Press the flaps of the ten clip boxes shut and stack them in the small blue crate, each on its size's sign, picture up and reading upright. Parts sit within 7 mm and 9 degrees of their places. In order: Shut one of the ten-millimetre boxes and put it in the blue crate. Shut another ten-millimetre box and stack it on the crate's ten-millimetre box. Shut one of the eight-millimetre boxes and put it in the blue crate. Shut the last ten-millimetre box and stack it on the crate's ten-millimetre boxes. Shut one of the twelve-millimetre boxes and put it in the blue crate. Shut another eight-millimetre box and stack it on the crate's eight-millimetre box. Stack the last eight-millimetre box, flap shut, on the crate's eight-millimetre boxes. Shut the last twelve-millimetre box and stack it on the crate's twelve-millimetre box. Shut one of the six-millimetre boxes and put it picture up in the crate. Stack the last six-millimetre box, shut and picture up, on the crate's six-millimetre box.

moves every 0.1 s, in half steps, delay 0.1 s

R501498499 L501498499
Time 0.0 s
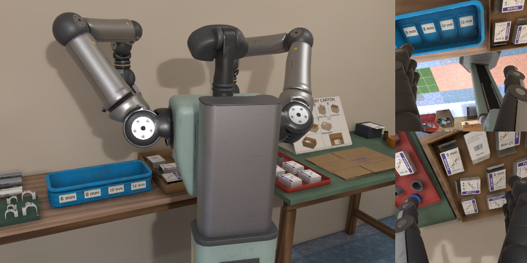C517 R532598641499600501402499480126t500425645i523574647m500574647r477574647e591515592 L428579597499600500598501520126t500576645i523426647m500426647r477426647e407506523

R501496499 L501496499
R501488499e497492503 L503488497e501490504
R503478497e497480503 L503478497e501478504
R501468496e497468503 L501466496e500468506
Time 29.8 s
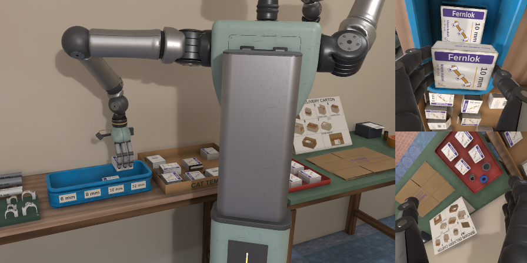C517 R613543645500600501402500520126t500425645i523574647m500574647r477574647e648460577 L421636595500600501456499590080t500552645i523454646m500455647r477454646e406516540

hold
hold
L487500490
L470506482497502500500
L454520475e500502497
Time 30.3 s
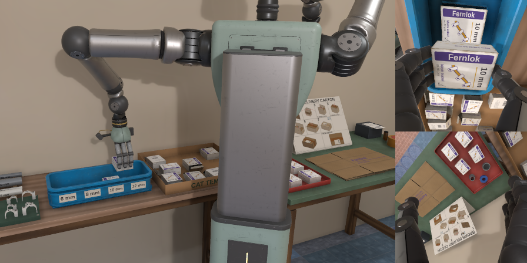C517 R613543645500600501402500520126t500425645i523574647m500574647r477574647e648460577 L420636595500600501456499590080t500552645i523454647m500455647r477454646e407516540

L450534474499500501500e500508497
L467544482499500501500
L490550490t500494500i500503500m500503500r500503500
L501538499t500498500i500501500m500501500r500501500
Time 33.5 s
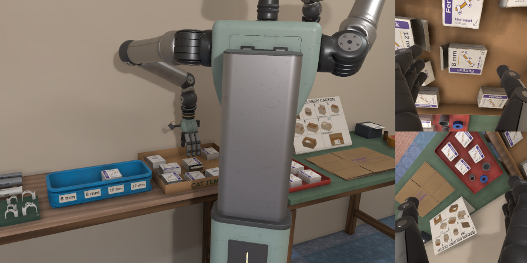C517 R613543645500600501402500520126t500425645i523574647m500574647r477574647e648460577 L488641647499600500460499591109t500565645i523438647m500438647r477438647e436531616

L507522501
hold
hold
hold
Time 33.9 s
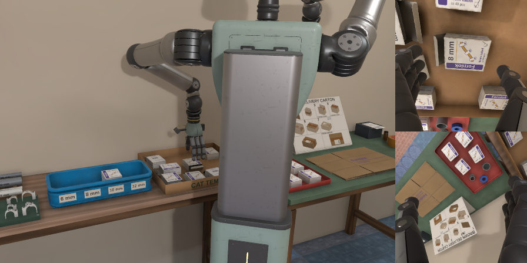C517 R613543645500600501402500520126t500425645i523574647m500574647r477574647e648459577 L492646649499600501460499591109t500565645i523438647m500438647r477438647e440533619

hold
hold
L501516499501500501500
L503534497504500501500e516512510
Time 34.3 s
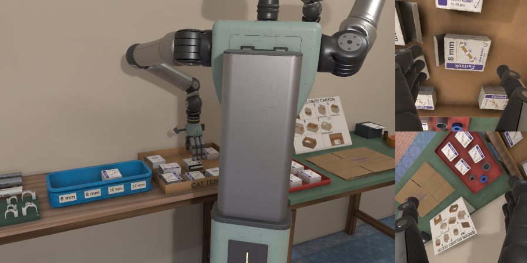C517 R614543645500600501402500520126t500425645i523574647m500574647r477574647e648460577 L492646649499600501460499592109t500565645i523438647m500438647r477438647e440533619

L503542497
L503540500
L501540499
L500534497t500497500i500501500m500501500r500501500
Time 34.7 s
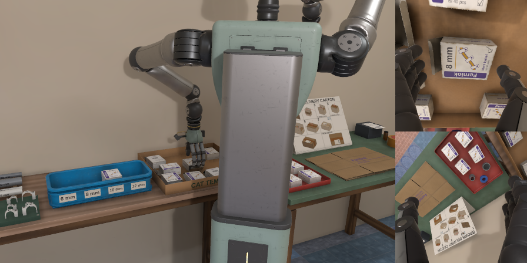C517 R613543645500600501402500520126t500425645i523574647m500574647r477574647e648460577 L492654650498600502460497592109t500565645i523438647m500438647r477438647e443537620

L501518499500500500500t500493500i500505500m500505500r500505500
L501504499t500490500i500508500m500508500r500508500
L500496500499500499500t500489500i500511500m500510500r500511500
L499496501t500497500i500511500m500511500r500512500
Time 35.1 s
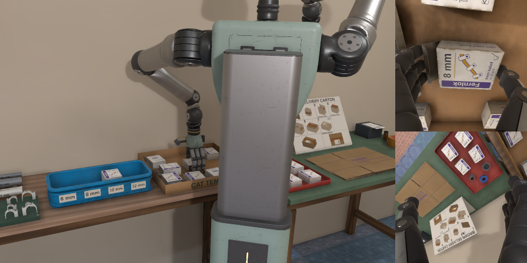C517 R613543645500600501402500520126t500425645i523574647m500574647r477574647e648460577 L492659650498600502460497592100t500560645i523441647m500442647r477442647e444540621

L499496504496500499500t500506500i500512500m500512500r500512500
L500496503496500499500t500503500i500499500m500499500r500498500
L499496504t500497501i500498500m500497500r500495500
L497496503499500499500t500486500i500503500m500503500r500503500
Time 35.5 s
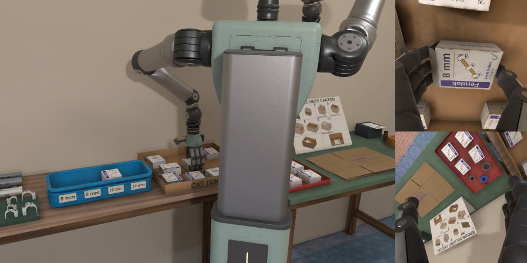C517 R613543645500600501402500520126t500425645i523574647m500574647r477574647e648460577 L492659650499600500460500592090t500560645i523453647m500453647r477453647e444540621

L497496503
Lt500490500i500507500
L500498500t500492500i500506500m500506500r500506500
Lt500492500i500506500m500506500r500506500
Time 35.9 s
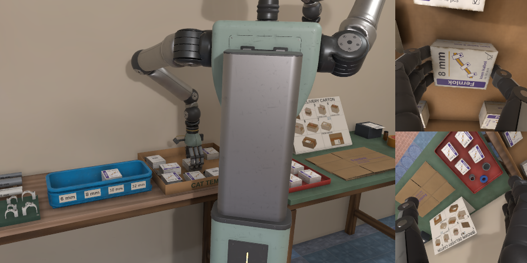C517 R613543645500600501402500520126t500425645i523574647m500574647r477574647e648460577 L491659651500600499460501592081t500551645i523453647m500453647r477453647e444539621

Li500506500r500506500
L501498499t500490500i500506500m500506500r500506500
L501494499t500491500m500505500
L500480497
L499458499500498500500t500492500i500505500r500505500
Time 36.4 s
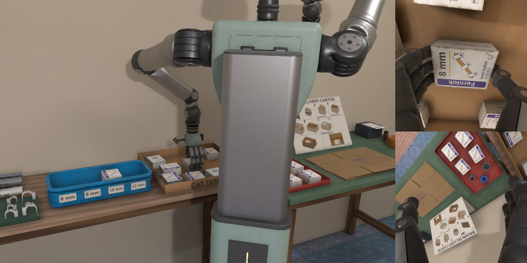C517 R613543645500600501402500520126t500425645i523574647m500574647r477574647e648460577 L491658652500600499460501592080t500552645i523454647m500454647r477454647e444539621

L499430499500490500500
L493412493499478501500m500504500r500504500
L468410475499456501500t500493500i500504500
L440420459499434501500e435462449
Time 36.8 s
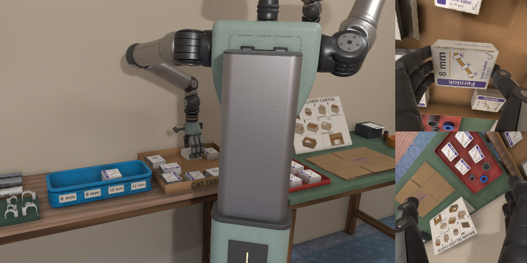C517 R614543645500600501402500520126t500425645i523574647m500574647r477574647e648460577 L490642651500600499448501585080t500552645i523454647m500454647r477454647e439533619

L417454445500424500500e427474429
L403484434500420500500e423486412
L398500430497418500500e429492404
L400500431497414500500e440490403
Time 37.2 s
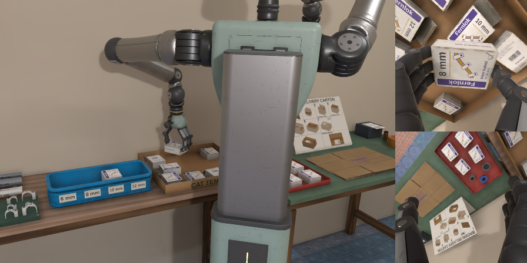C517 R613543645500600501402500520126t500425645i523574647m500574647r477574647e648460577 L471634638500600499410501543080t500552645i523454647m500454647r477454647e423527602

L403500434500412500500e447484399
L404500432500410500500
L401500432497408500500
L400500431497406500500
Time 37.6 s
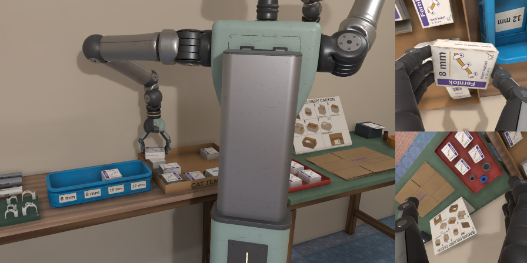C517 R613543645500600501402500520126t500425645i523574647m500574647r477574647e648460577 L449635622501600499403501476080t500552645i523454647m500454647r477454647e410524578

L398500432499406501500
L400500431499406501500e487480401
L403500434500410500500e496486410
L401500432500412500500e501488415
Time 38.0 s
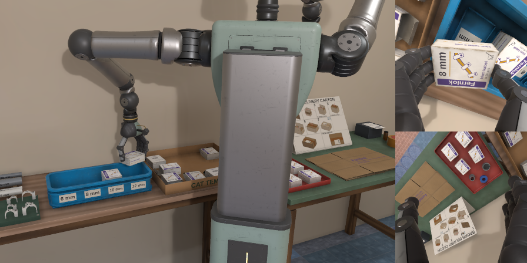C517 R613543645500600501402500520126t500425645i523574647m500574647r477574647e648460577 L426635607501600499444500417080t500552645i523454647m500454647r477454647e406518556

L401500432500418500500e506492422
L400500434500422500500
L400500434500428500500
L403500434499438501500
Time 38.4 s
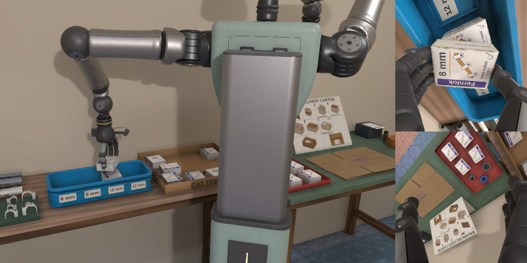C517 R613543645500600501402500521126t500425645i523574647m500574647r477574647e648460577 L404635592501600501504500400080t500552645i523454647m500454647r477454647e407516537

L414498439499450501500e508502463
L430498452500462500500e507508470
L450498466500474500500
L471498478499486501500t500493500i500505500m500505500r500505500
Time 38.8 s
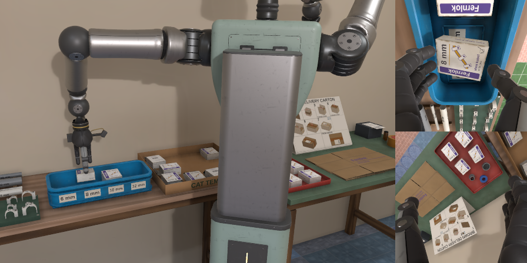C517 R613543645500600501402500520126t500425645i523574647m500574647r477574647e648459577 L386636579501600500539500408074t500548645i523456647m500456647r477456647e409515528

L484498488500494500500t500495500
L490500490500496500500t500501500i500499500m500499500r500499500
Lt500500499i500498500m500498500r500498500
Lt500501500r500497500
